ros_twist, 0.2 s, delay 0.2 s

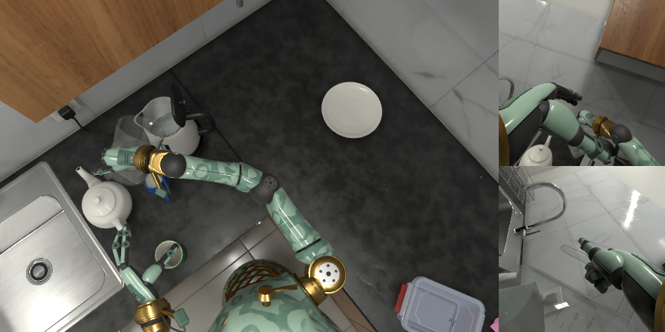R 605 44 304, 63 16 -76, 46 72 53, 0, tips 55 81 66, 19 38 52, 4 39 47. L 347 57 456, 57 -76 -32, -82 -51 -26, 81, tips 13 10 103, 18 -89 104, 3 -89 105. Camera 203 -71 1191, 19 -14 -97, -61 -79 0

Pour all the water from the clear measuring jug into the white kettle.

right_twist: {linear: {x: 0.038, y: -0.024, z: 0.022}, angular: {x: 0.25, y: 0.09, z: -0.15}}
right_gripper: {position: 0.000}
right_thumb: {thumb_x: 0.000, thumb_y: 0.000, thumb_z: 0.000}
right_index: {index_x: 0.000, index_y: 0.000, index_z: 0.000}
right_middle: {middle_x: 0.000, middle_y: 0.000, middle_z: 0.000}
left_twist: {linear: {x: 0.000, y: 0.000, z: 0.000}, angular: {x: 0.00, y: 0.00, z: 0.00}}
left_gripper: {position: 0.081}
left_thumb: {thumb_x: 0.000, thumb_y: 0.000, thumb_z: 0.000}
left_index: {index_x: 0.000, index_y: 0.000, index_z: 0.000}
left_middle: {middle_x: 0.000, middle_y: 0.000, middle_z: 0.000}
